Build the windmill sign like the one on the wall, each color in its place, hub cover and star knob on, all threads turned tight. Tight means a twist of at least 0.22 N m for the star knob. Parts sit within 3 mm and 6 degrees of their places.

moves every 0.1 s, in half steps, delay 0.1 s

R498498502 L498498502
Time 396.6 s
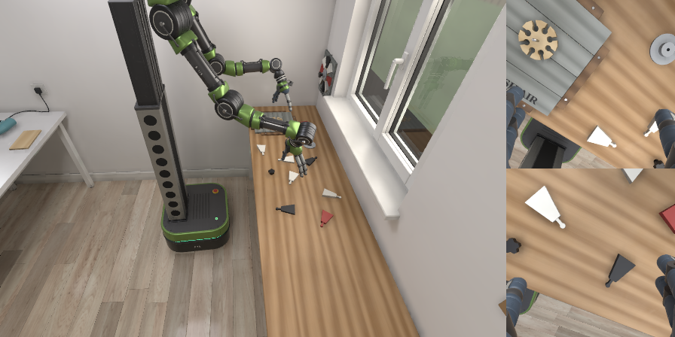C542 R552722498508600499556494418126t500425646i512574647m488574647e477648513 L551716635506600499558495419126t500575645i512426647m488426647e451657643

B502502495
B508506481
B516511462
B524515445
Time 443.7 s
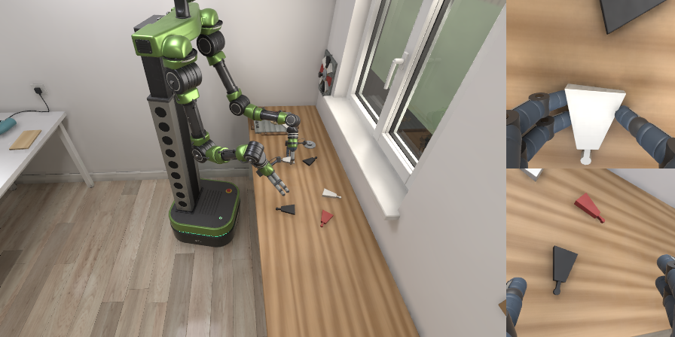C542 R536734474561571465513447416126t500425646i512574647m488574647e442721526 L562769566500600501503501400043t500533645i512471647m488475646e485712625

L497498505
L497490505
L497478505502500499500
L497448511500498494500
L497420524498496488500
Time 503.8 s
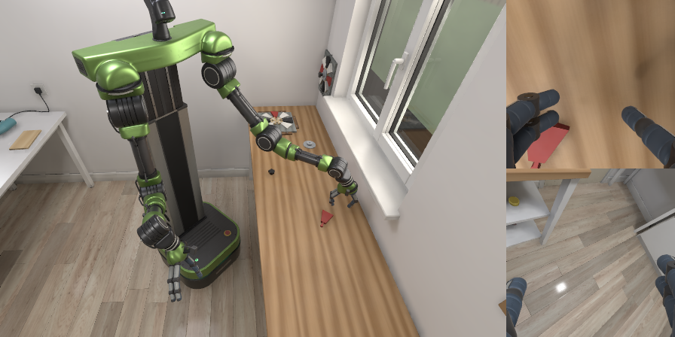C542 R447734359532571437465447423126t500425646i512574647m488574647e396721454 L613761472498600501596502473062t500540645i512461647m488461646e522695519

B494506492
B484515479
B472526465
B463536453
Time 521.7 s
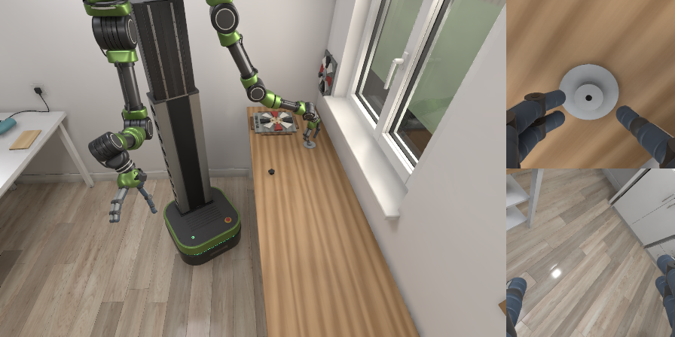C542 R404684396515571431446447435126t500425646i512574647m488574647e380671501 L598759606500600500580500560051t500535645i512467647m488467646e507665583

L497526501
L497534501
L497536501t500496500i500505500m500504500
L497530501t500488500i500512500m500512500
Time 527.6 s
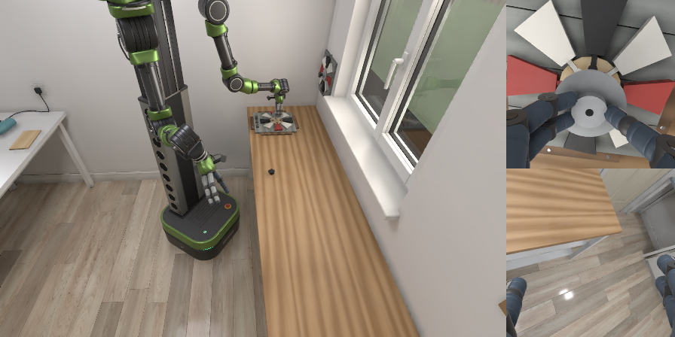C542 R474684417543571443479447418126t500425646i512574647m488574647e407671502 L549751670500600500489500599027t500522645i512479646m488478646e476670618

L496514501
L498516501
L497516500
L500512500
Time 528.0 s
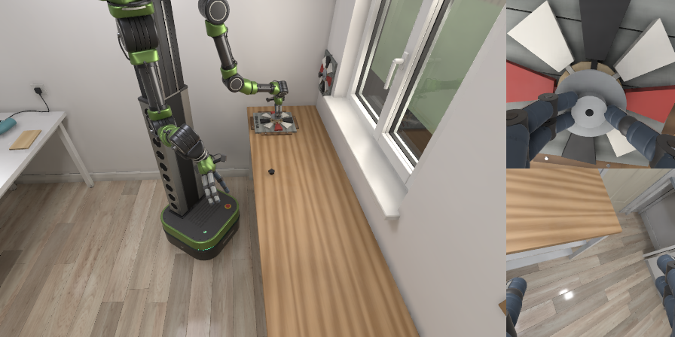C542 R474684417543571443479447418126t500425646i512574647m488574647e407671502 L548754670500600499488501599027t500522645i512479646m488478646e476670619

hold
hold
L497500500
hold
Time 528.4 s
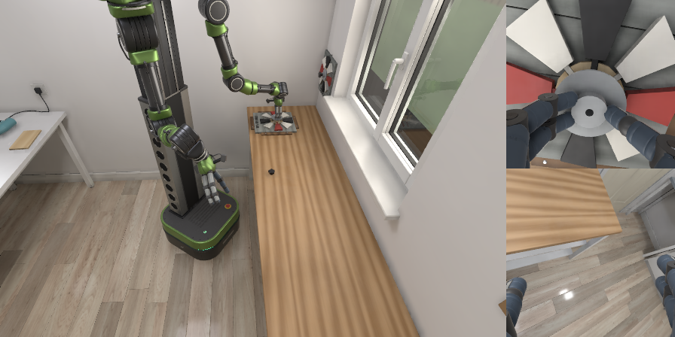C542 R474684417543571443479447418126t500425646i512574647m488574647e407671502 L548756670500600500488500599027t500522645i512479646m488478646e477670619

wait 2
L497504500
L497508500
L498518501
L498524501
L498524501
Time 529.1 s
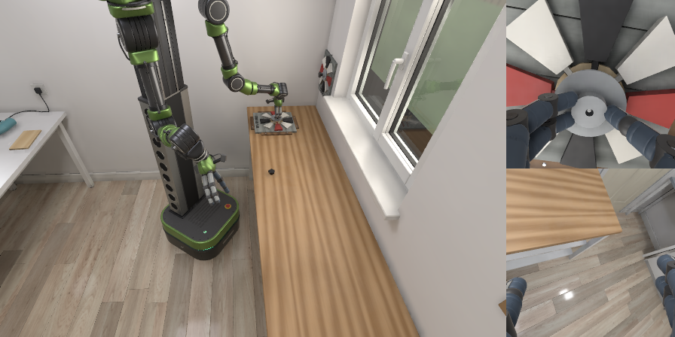C542 R474684417543571443479447418126t500425646i512574647m488574647e407671502 L548757670500600499488500599027t500522645i512479646m488478646e477670619

L500520500t500494499i500505499m500506499
Lt500498500i500502500m500502500
L497506500t500501500i500499500m500499500
Lt500502500i500498500m500498500
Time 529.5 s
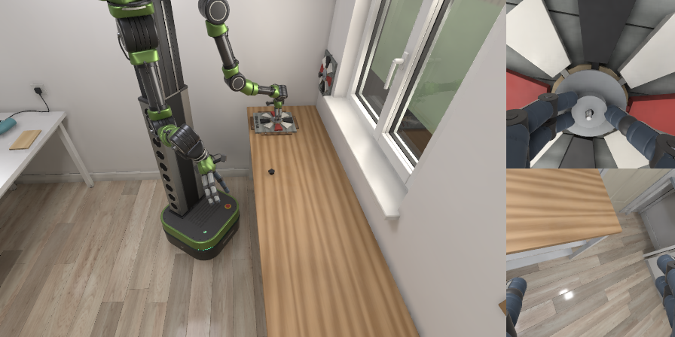C542 R474684417543571443479447418126t500425646i512574647m488574647e407671502 L548761670500600499488501599028t500523645i512479647m488477647e479669620

L497500500t500503500i500497500m500497500
Lt500504500i500496500m500496500
Lt500508500i500491500m500493500
hold
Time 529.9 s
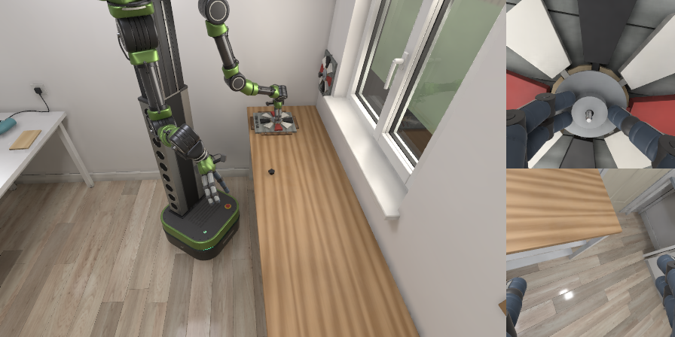C542 R473684417543571443479447418126t500425646i512574647m488574647e407671502 L548761670500600499488500599033t500525645i512476647m488475647e479669620

hold
hold
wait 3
L498490501
L499480498
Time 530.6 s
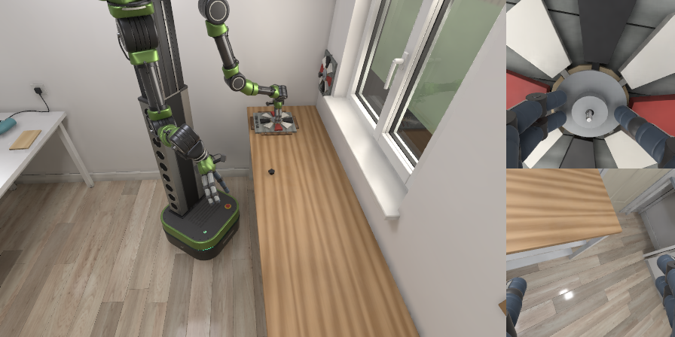C542 R474684417543571443479447418126t500425646i512574647m488574647e407671502 L548761670500600500488500599047t500533645i512468647m488468647e479669620

L495460488502492496500
L494446471504482489500t500499500i500501500m500501500
L488450437505460475500
L483462404506440464500
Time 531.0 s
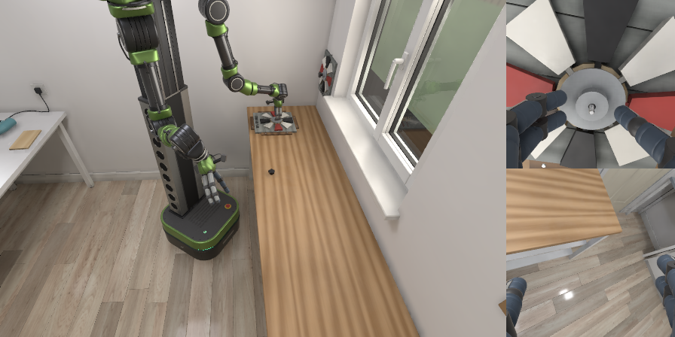C542 R474684417543571443479447418126t500425646i512574647m488574647e407671502 L548757669501600500485500599047t500533645i512468647m488469647e476670618

L477480372504420449500
L474490353499408440500
L471496343492402433500
L471500340484402429500
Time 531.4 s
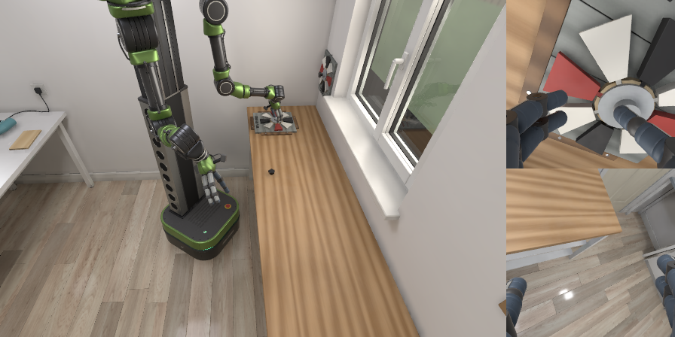C542 R473684417543571443479447418126t500425646i512574647m488574647e407671502 L546752652523597507452505587046t500532646i512469647m488469647e462672611

L471502340474404430500
L471502338465406435500
L473502336455408444500
L471502332445408455500
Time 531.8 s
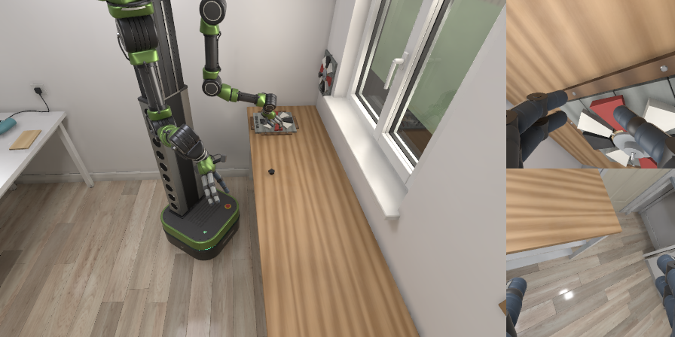C542 R473684417543571443479447418126t500425646i512574647m488574647e407671502 L544752630548586517424531557046t500532646i512469647m488469647e446672610

L473502328437408464500
L475504324430408473500
L475508321426406487500
L477510320422404501500
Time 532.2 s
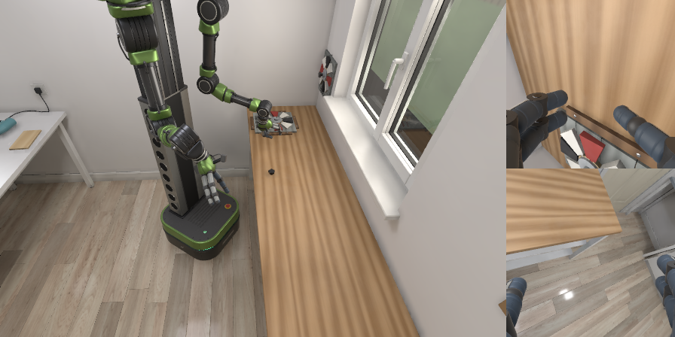C542 R473684417543571443479447418126t500425646i512574647m488574647e407671502 L540752601560577523421562497046t500532646i512469647m488469647e442671615

L478514318422400517500
L481516318424398531500
L484518319427394541500
L484518321434392549500
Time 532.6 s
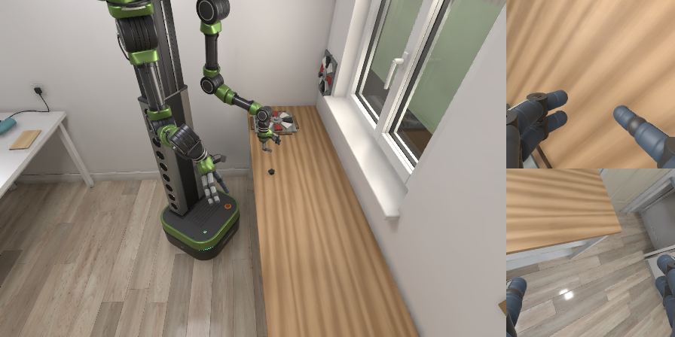C542 R473684417543571443479447418126t500425646i512574647m488574647e407671502 L536754574546587519438546437046t500532646i512469647m488469647e449672614

L484516331444394551500
L487512347455402549500
L490508382469422540500
L495504417481446530500
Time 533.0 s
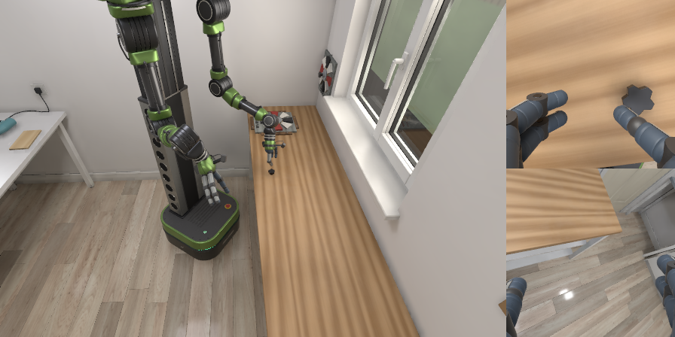C542 R474684417543571443479447418126t500425646i512574647m488574647e407671502 L532757548514599507477510403046t500532646i512469647m488469647e461672607

L496502453489470518500
hold
L499500493497494503500
hold
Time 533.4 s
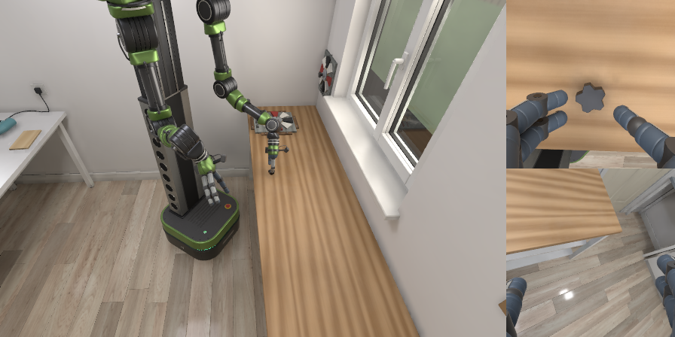C542 R473684417543571443479447418126t500425646i512574647m488574647e407671502 L531758537500600501499501400046t500532646i512469647m488469647e467672603

hold
hold
L500502503
L500506503
L500516503500498500500
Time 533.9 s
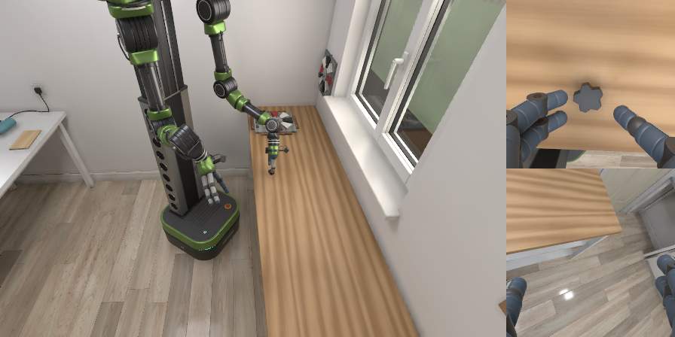C542 R473684417543571443479447418126t500425646i512574647m488574647e407671502 L531758536500600500501500400046t500532646i512469647m488469647e467672603

L500528503
L500536503
L500538503t500496500i500505500m500505500
L500532503t500488500i500512500m500512500
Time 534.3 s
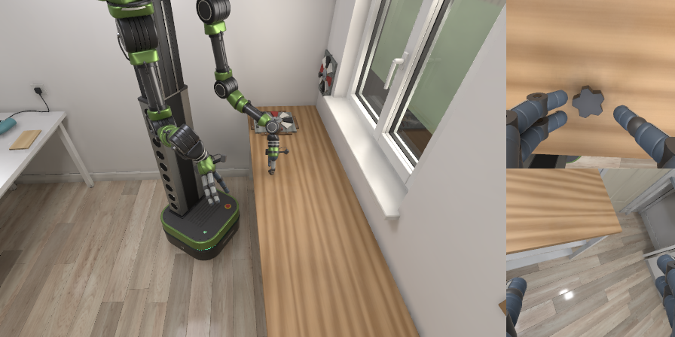C542 R473684417543571443479447418126t500425646i512574647m488574647e407671502 L532761537500600500502500400046t500532646i512469647m488469647e468671602

L498520501t500488500i500513500m500513500
L498510501t500494500i500505500m500504500
Lt500496499i500504499m500504499
Lt500493498i500505498m500506498
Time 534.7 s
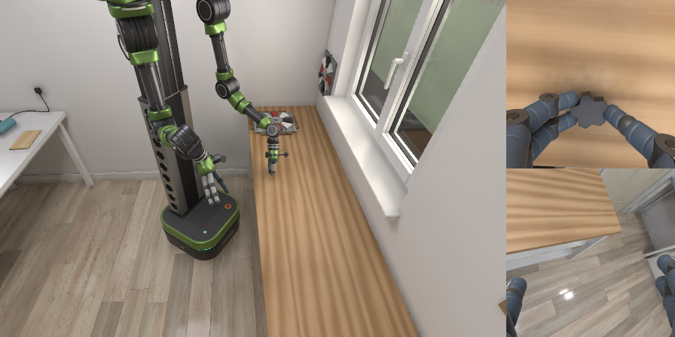C542 R473684417543571443479447418126t500425646i512574647m488574647e407671502 L532765537500600500502500400025t500522646i512479647m488480647e470671601

Lt500492497i500507498m500507498
hold
Lt500492497i500507498m500507498
hold
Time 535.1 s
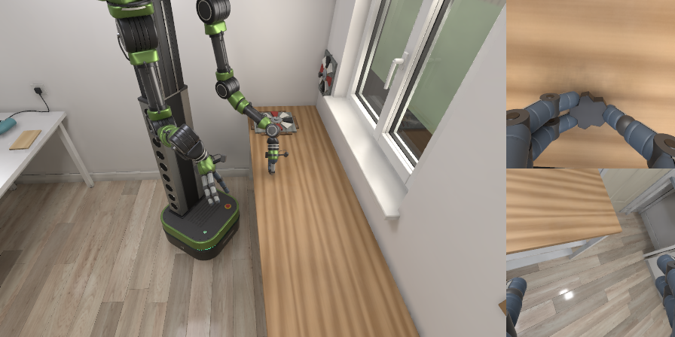C542 R473684417543571443479447418126t500425646i512574647m488574647e407671502 L532766537500600500502500400022t500520645i512481646m488481646e470671601

hold
L500492503t500493498
L498480504
L500452506499498498500
L502426514495494497500
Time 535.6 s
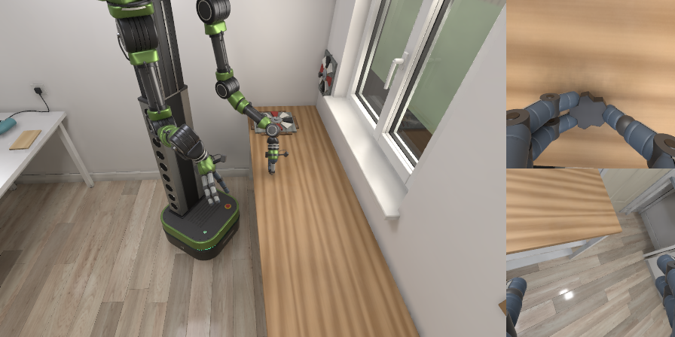C542 R473684417543571443479447418126t500425646i512574647m488574647e407671502 L532765537500600500502500400022t500519645i512481646m488481646e469671601

L511416538485484492500
L522424571474472485500
L534448610460456481500
L546472640449444478500
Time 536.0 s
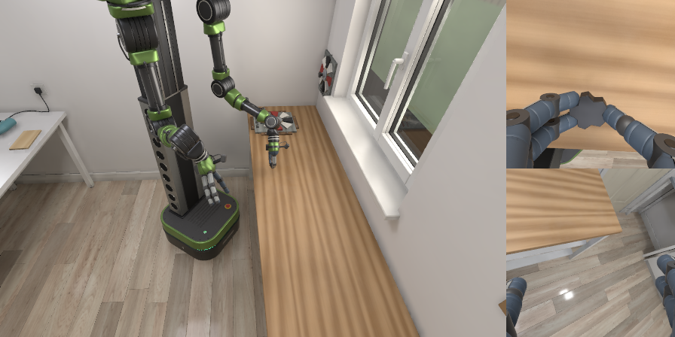C542 R473684417543571443479447418126t500425646i512574647m488574647e407671502 L533754541503600494508494400022t500519645i512481646m488481646e462672607

L555490662439436478500
L560498670433432481500
L561502675433432486500
L556502676434432494500
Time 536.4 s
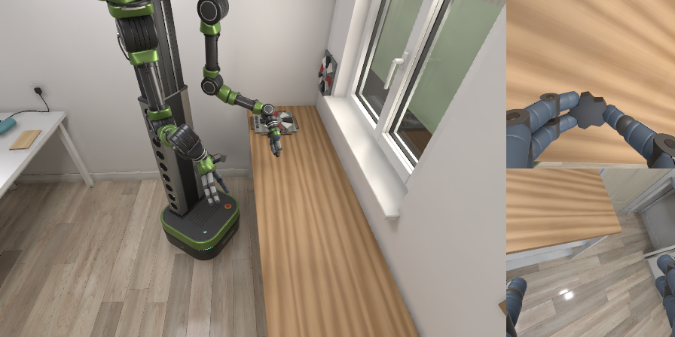C542 R473684417543571443479447418126t500425646i512574647m488574647e407671502 L540750559516595472531468410022t500519645i512481646m488481646e447672612

L549502680442434503500
L542500680451436513500
L533500683463438524500
L527500682472438535500
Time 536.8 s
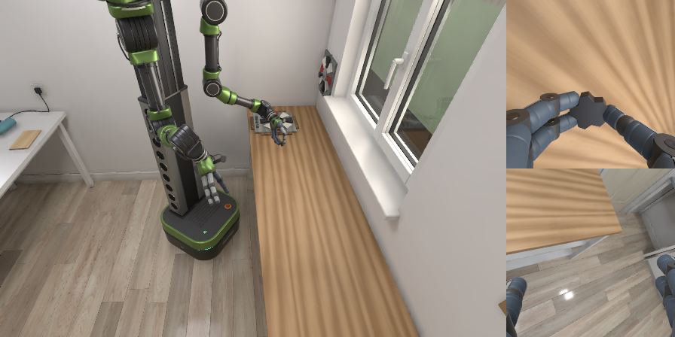C542 R473684417543571443479447418126t500425646i512574647m488574647e407671502 L549750588533579449559441446022t500519645i512481646m488481646e449672608

L519500682485438544500
L513498681496438551500
L504498679511438559500
L495496676524436564500
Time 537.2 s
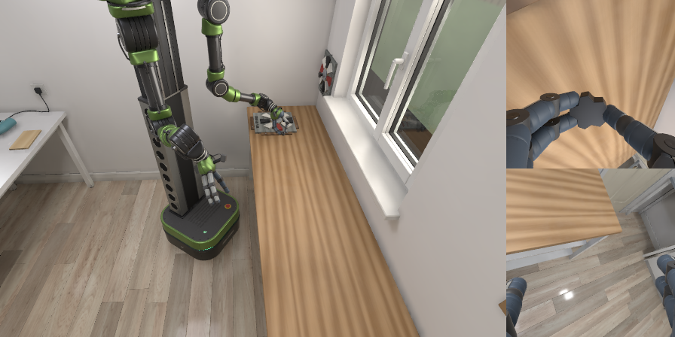C542 R473684417543571443479447418126t500425646i512574647m488574647e407671502 L553750612534579449580447472022t500519645i512481646m488481646e456672609

L490496672534434564500
L489494668541434563500
L488494661544436557500
L492494650545440549500
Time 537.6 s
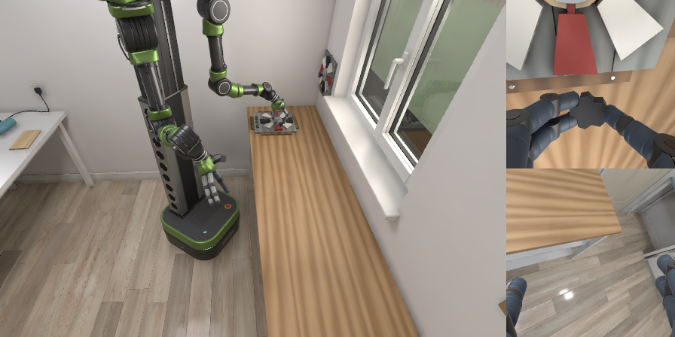C542 R473684417543571443479447418126t500425646i512574647m488574647e407671502 L552751639519592467598479498022t500519645i512481646m488481646e459672611

L495494626541448539500
L497494595533460527500
L498496559523476517500
L499496533513488510500
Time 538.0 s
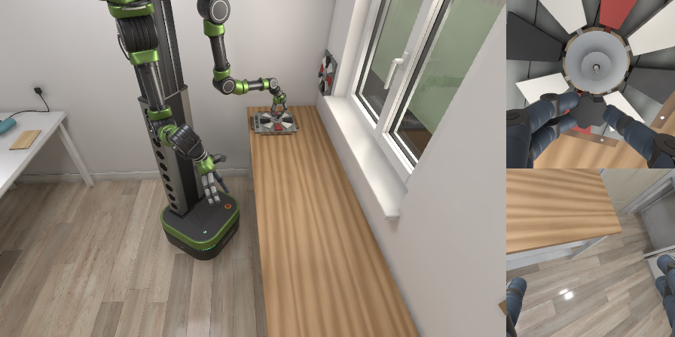C542 R474684417543571443479447418126t500425646i512574647m488574647e407671502 L550751663499600493596503529022t500519645i512481646m488481646e465672615

hold
hold
hold
hold
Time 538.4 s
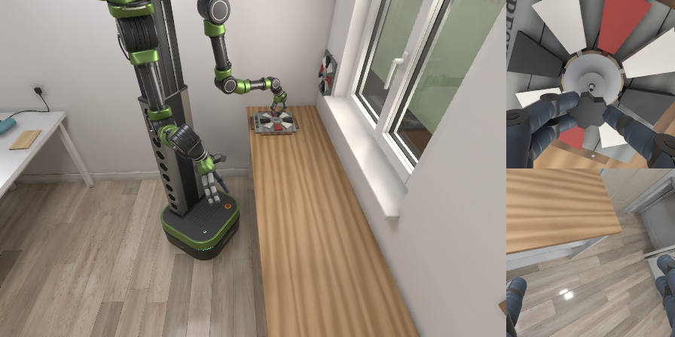C542 R474684417543571443479447418126t500425646i512574647m488574647e407671502 L550750667495600498594505534022t500519645i512481646m488481646e466672616

L500500503
L497500505
L495502512499498498500
L493504516
L493506516
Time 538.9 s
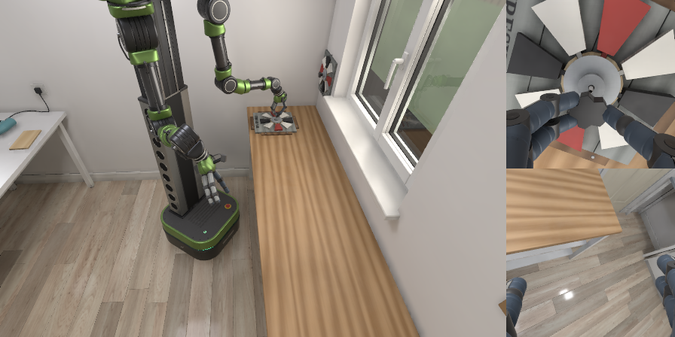C542 R474684417543571443479447418126t500425646i512574647m488574647e407671502 L550750667495600498594505534022t500519645i512481646m488481646e467672616

L495508512499500498500
L495508507
L497508505
L497510503
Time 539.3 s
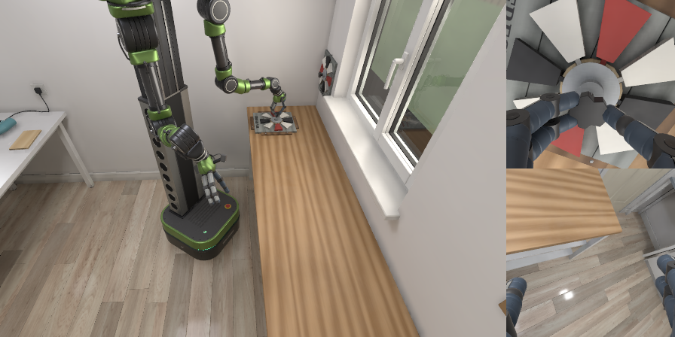C542 R473684417543571443479447418126t500425646i512574647m488574647e407671502 L549751669496600497594505535022t500519645i512481646m488481646e467672617

L498514501
L497514500
L497514500
hold
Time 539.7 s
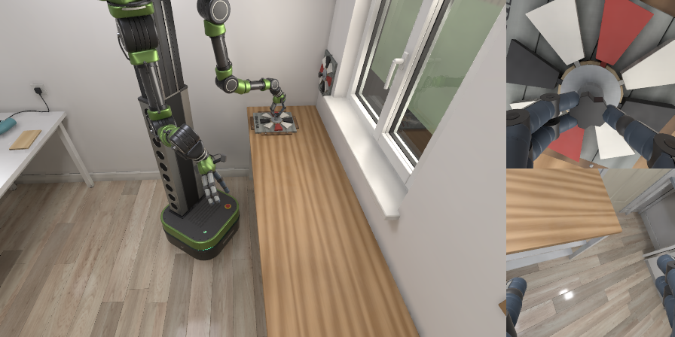C542 R474684417543571443479447418126t500425646i512574647m488574647e407671502 L549754670496600497594505535022t500519645i512481646m488481646e468672617

hold
hold
hold
L500502500500508500500
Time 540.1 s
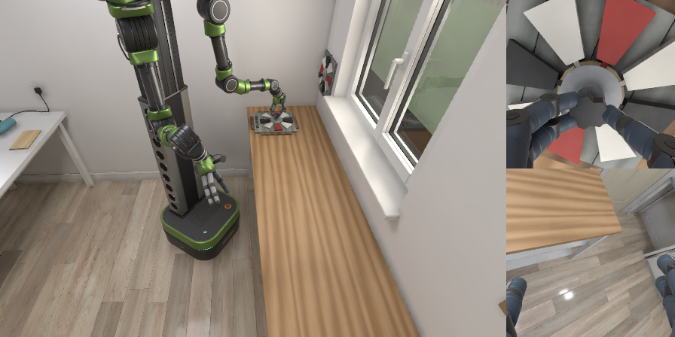C542 R473684417543571443479447418126t500425646i512574647m488574647e407671502 L549755670496600497594504534021t500519645i512481646m488481646e468671617

L500502500500522500500
L499502498500550500500
L499502498499580498500
L497502497499610498500
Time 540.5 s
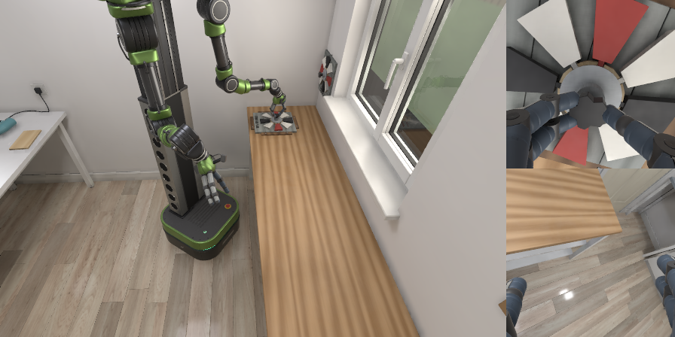C542 R473684417543571443479447418126t500425646i512574647m488574647e407671502 L549755669496600498596504526021t500519645i512481646m488481646e468671618

L497502497499634498500
L497502497499650498500
L496502498497660497500
L496502498496666495500
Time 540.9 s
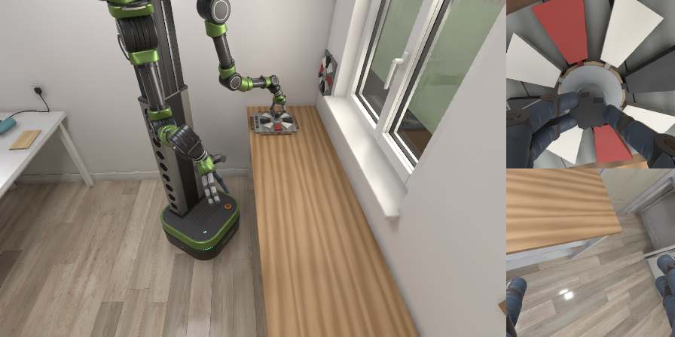C542 R473684417543571443479447418126t500425646i512574647m488574647e407671502 L549755669495600502589505455021t500519645i512481646m488481646e473670623

L496502498495668497500
L494502500496668498500
L494500500494668500500
L494500500496668501500
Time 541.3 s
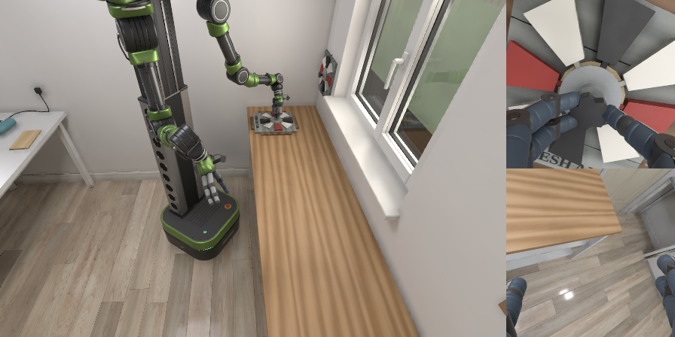C542 R473684417543571443479447418126t500425646i512574647m488574647e407671502 L548755669499600504522504403021t500520645i512482646m488482646e483666632

L496500501494668502500
L494500502495668504500
L494500502495666504500
L495500504498666504500
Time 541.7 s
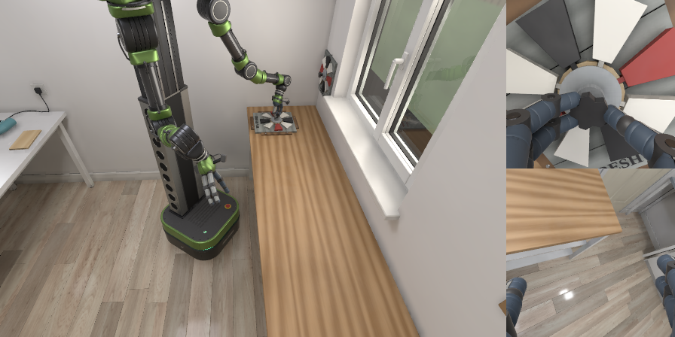C542 R473684417543571443479447418126t500425646i512574647m488574647e407671502 L548755669502600502439503421021t500520645i512482646m488482646e494660637

L495500504498666504500
L497502503501668504500
L498502504501668504500
L498502504503668503500
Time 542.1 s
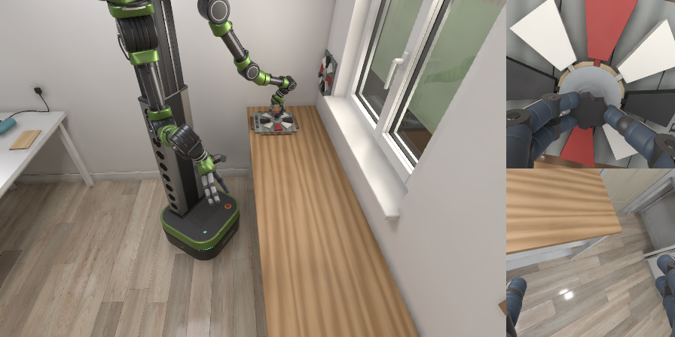C542 R473684417543571443479447418126t500425646i512574647m488574647e407671502 L548755669502600500400502496021t500520645i512482646m488482646e498660633

L498500504503668503500
L498502504503668503500
L501502504503668503500
L500502503503668500500
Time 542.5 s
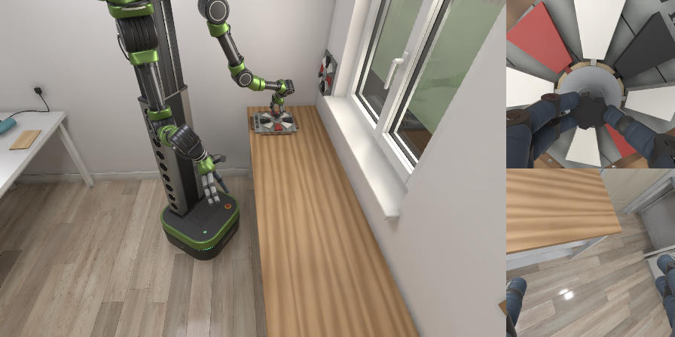C542 R473684417543571443479447418126t500425646i512574647m488574647e407671502 L548755670501600499433502574021t500520645i512482646m488482646e489666625

L500502503503668500500
L501502502502662499500
L501502502504652499500t500494498i500504499m500504499
L501502502503636497500t500498500i500501500m500501500
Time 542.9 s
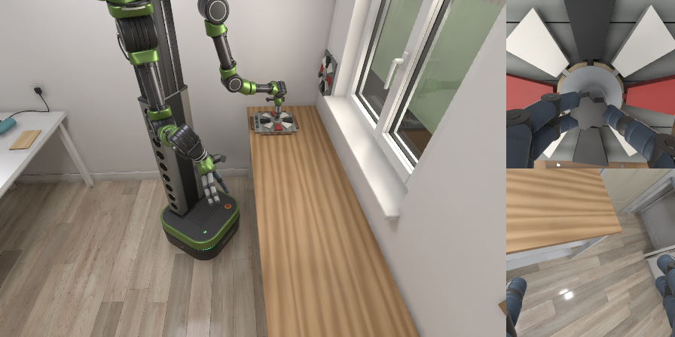C542 R473684417543571443479447418126t500425646i512574647m488574647e407671502 L549755670499600498514502599021t500520645i512482646m488482646e475670618

L501502502503616497500t500501500i500499500m500499500
L501502502503588497500t500502500i500498500m500498500
L500500503503558497500t500503500i500497500m500496500
L500500503502528496500t500504500i500496500m500495500
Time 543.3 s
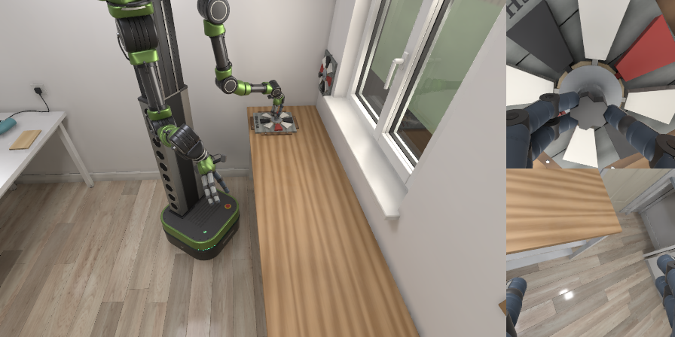C542 R473684417543571443479447418126t500425646i512574647m488574647e407671502 L549755669499600499564502577024t500522645i512481646m488481646e468672616

L500500503500502497500t500509500i500490500m500489500
L497500503500472497500t500507500i500489500m500488500
L496498501500444500500i500492500m500489500
L496498501500414500500i500498500m500497500
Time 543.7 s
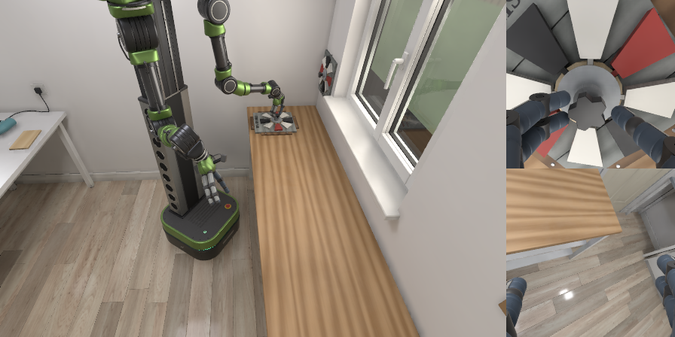C542 R474684417543571443479447418126t500425646i512574647m488574647e407671502 L549755670500600500568500574043t500530645i512470646m488470646e467672615

L498498501500390500500m500501500
L500498503502368499500
L498498504503352500500
L498496504503340500500m500501500
